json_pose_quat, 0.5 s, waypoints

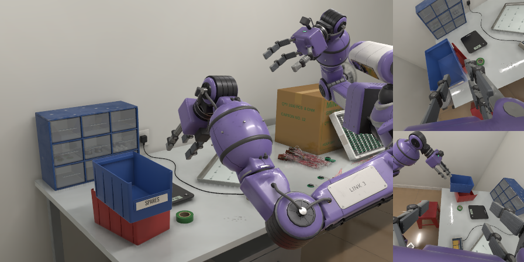R 407 -236 527, 71 42 -57, 53 -85 4, 128. L 691 61 343, 48 -52 -71, -83 -53 -17, 42. Camera 508 1139 687, 12 -96 -27, -99 -12 0
{"right": {"position": [0.407, -0.236, 0.527], "rotation": [0.113, -0.848, -0.252, -0.452], "gripper": 0.128}, "left": {"position": [0.691, 0.061, 0.343], "rotation": [0.108, 0.795, -0.473, 0.364], "gripper": 0.042}}

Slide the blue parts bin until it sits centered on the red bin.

{"right": {"position": [0.407, -0.237, 0.526], "rotation": [0.114, -0.848, -0.252, -0.452]}, "left": {"position": [0.786, -0.041, 0.254], "rotation": [0.124, 0.868, -0.360, 0.319]}}
